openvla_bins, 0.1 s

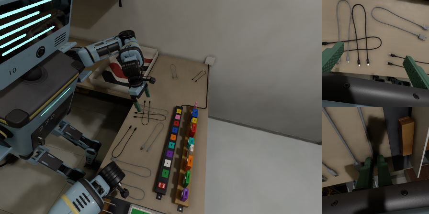R -257 351 671, -42 54 73, -29 68 -67, 9. L -94 -27 825, 20 72 66, -33 68 -65, 110. Base. Camera 767, 9 -67 -73

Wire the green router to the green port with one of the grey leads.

128 126 126 128 128 128 1 128 128 128 128 128 128 255 128 128 128
